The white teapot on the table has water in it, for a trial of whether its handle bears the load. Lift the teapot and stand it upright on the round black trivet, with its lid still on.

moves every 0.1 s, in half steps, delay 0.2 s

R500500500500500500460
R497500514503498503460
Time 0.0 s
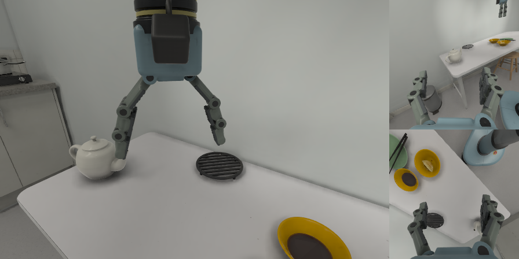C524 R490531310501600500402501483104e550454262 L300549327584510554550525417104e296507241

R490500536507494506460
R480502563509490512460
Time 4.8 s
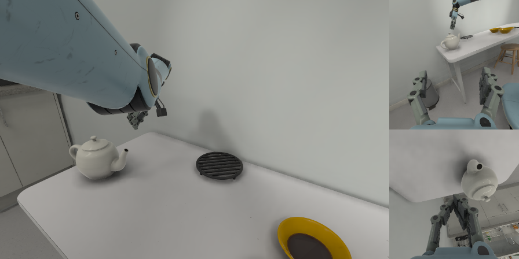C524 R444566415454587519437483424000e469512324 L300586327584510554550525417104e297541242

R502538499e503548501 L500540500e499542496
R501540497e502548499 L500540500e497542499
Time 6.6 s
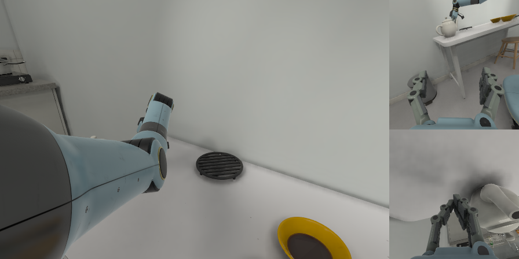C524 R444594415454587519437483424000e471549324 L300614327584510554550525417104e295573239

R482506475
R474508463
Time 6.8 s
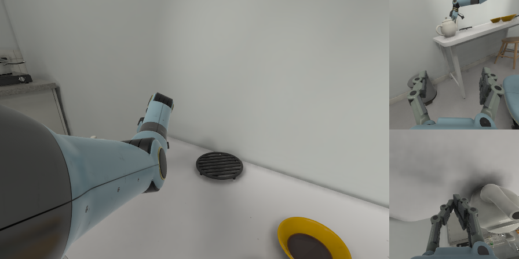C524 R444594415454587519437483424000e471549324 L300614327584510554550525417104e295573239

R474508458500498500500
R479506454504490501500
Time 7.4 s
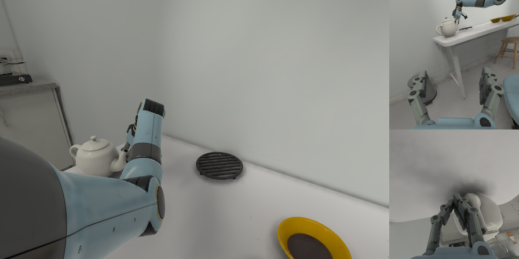C524 R438596402452586519444487418000e470563314 L300614327584510554550525417104e295573239

R481500449515472505500
R478502451517472505500
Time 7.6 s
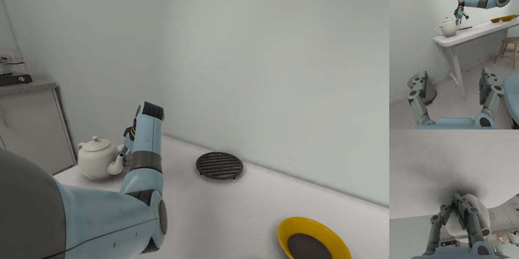C524 R436596397450585519452490413000e472567310 L300614327584510554550525417104e295573239

R473502455517474505500
R469502456517474505500
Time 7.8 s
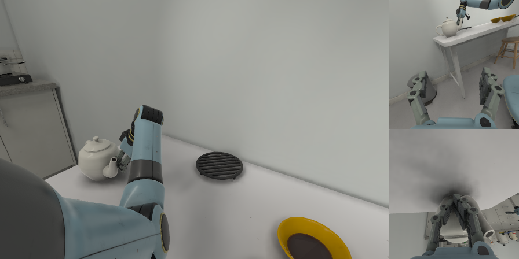C524 R434596391447583518461495408000e473571306 L300614327584510554550525417104e295573239

R466500459519472506500
R461500463519474506500
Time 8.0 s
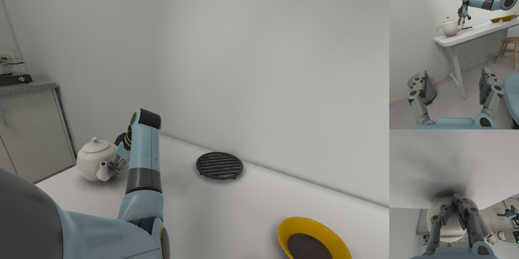C524 R432596387444581519469500405000e473574301 L300614327584510554550525417104e295573239

R457500465517478506500
R455500470517480506500
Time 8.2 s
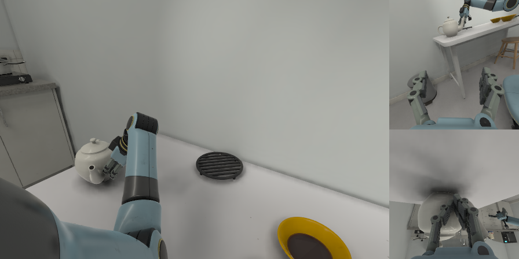C524 R428596383441578519478507403000e473576298 L300614327584510554550525417104e295573239

R454500474517480506500
R452500479517482506500
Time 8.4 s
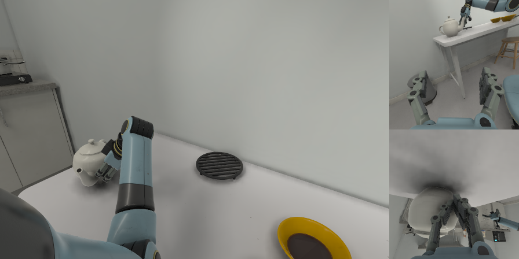C524 R423596379438576519485513402000e471579294 L300614327584510554550525417104e295573239

R451500482520482508500
R448500487520484508500
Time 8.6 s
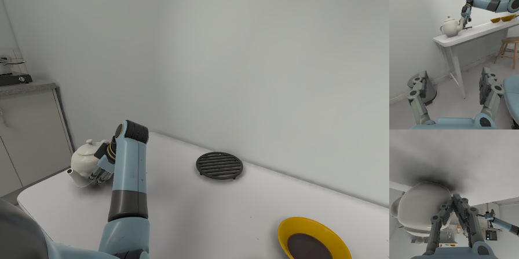C524 R419596377435573519492519402000e469580291 L300614327584510554550525417104e295573239

R447500490520484508500
R447500494520484508500
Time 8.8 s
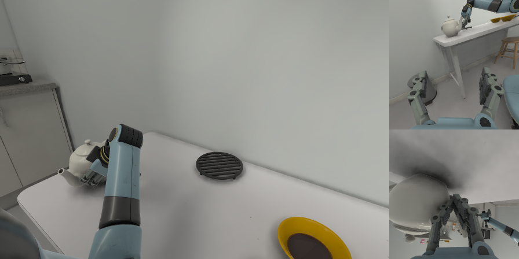C524 R413596375431570520498526403000e466582289 L300614327584510554550525417104e295573239

R446498498522484509500
R446498505522486509500
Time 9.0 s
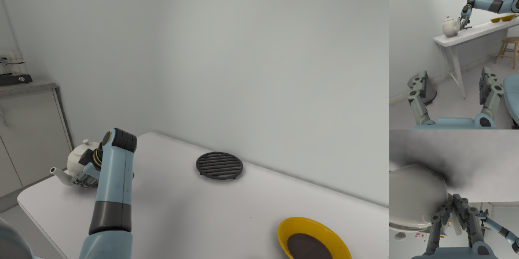C524 R406596374428566521504534406000e461583286 L300614327584510554550525417104e295573239

R448500508522486509500
R449500512525488510500
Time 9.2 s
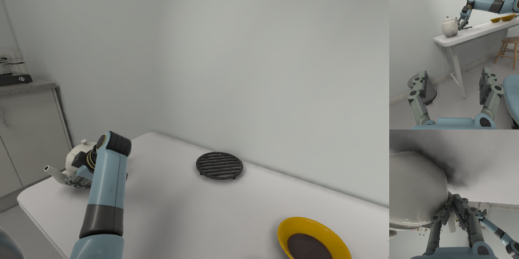C524 R402596374425562522507540409000e459583286 L300614327584510554550525417104e295573239

R450500516527488509500
R452498520529490511500
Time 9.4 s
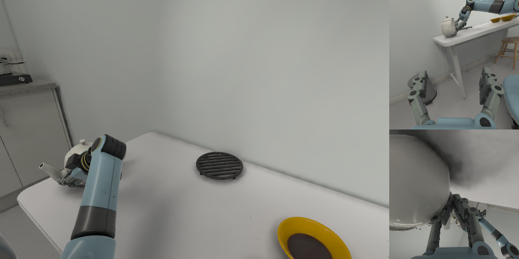C524 R396596375422558523510548413000e455583285 L300614327584510554550525417104e295573239

R455498523529492511500
R463500522525494510500
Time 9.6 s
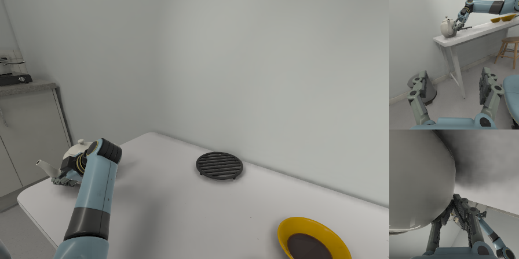C524 R391596377419553525511557419000e452583285 L300614327584510554550525417104e295573239

R471498519519496506500
R485498512510498503500
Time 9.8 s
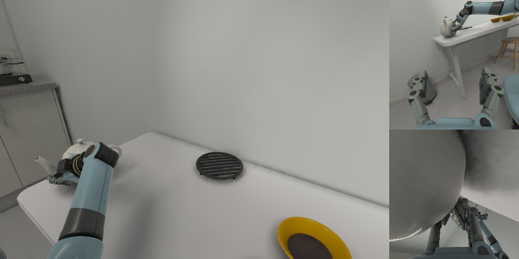C524 R386596379416546528511565425000e450582285 L300614327584510554550525417104e295573239

hold
hold
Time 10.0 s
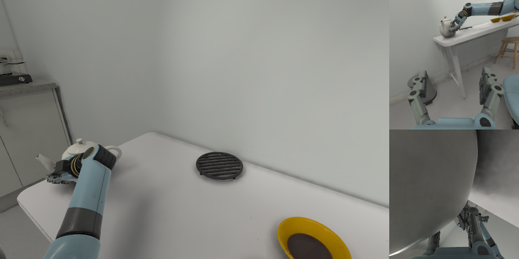C524 R384596381415543530511570430000e449581286 L300614327584510554550525417104e295573239

R501502502500500500500
hold
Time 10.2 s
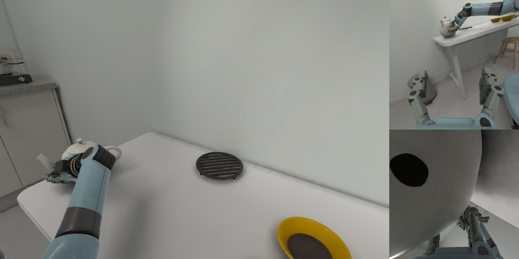C524 R383596381415543530511570430000e448581286 L300614327584510554550525417104e295573239

hold
R507494478
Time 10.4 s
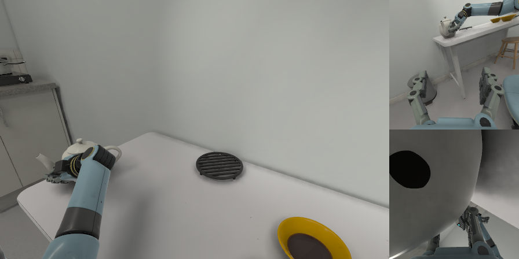C524 R383596381415543530511571430000e448581286 L300614327584510554550525417104e295573239

R515490458501500502500
R528486449512506504500
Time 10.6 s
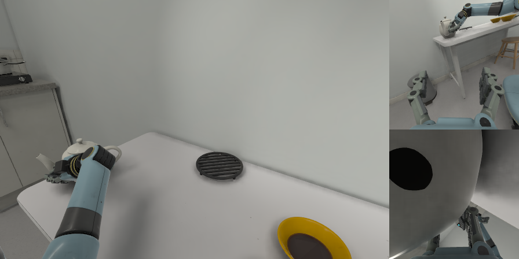C524 R383596381415543530511571430000e448581286 L300614327584510554550525417104e295573239

R542484453524512506500
R558484466529518504500
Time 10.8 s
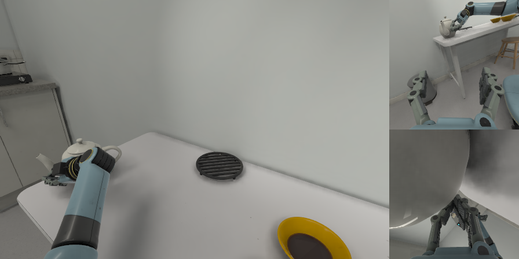C524 R385595376415542531510572431000e449583282 L300614327584510554550525417104e295573239

R568486482529524502529 L502498499
R571488495527526499500
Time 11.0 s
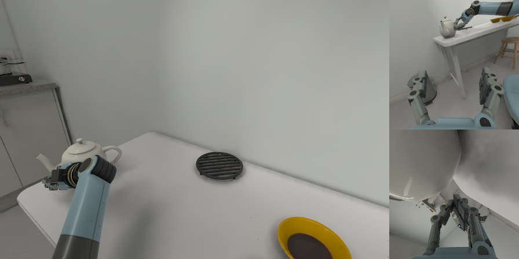C524 R390593372416537539505578438000e451586274 L300614327584510554550525417104e295573239

R568488505526528497500
R564488513526530495500
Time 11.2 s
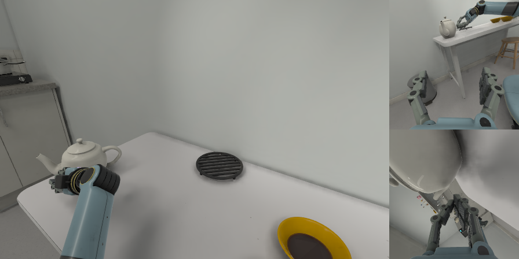C524 R397592370420532550500584446003e455589266 L300614327584510554550525417104e295573239

R561488516523530494500
R560488519520532491500
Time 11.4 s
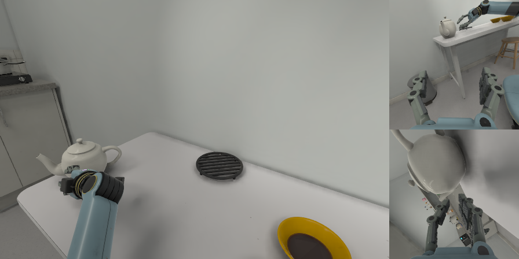C524 R404591371426528561496589454028e459590260 L300614327584510554550525417104e295573239

R561490520520532491500
R559490521520532491500
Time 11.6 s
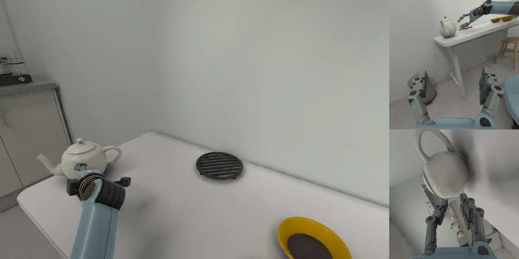C524 R411590373433525570494592462029e461590256 L300614327584510554550525417104e295573239

R558492524519534489500
R556490524519534487500
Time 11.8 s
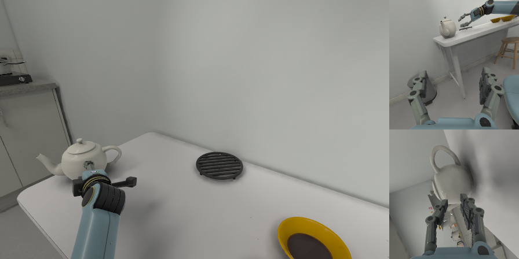C524 R417589375443522579494595469029e462591253 L300614327584510554550525417104e295573239

R553492523520532486500
R553492523520532486500
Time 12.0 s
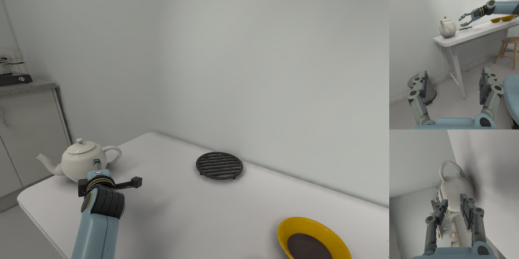C524 R423588378453518586495597476029e462591251 L300614327584510554550525417104e295573239

R553492523520530484500
R549492525521528482500
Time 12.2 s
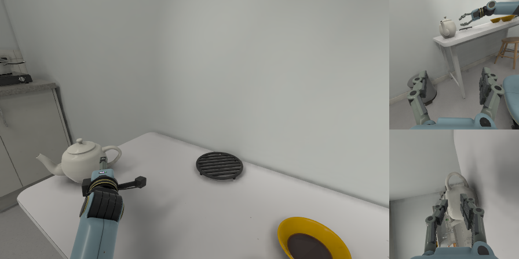C524 R428587380463514592498599484029e462591250 L300614327584510554550525417104e295573239

R543492525524524478500
R535492526525518476500
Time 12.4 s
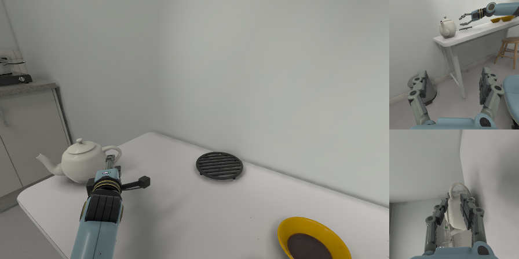C524 R433586383474509596502600491029e461591249 L300614327584510554550525417104e295573239

R526490525525512474500
R513494519520504478500
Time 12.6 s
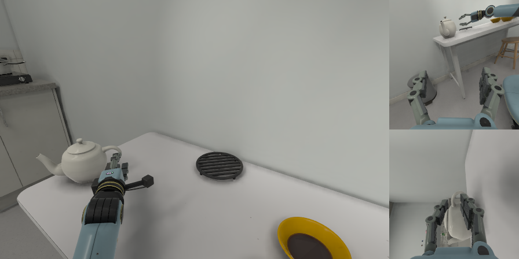C524 R438585385482502598510600500029e461591250 L300614327584510554550525417104e295573239

R505496513513500484500
R506494511510498488500
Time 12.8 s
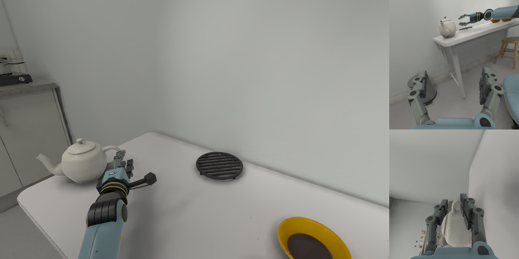C524 R440585388485495599519598508029e462591252 L300614327584510554550525417104e295573239

R504496511510498486500
R500498511509494484500
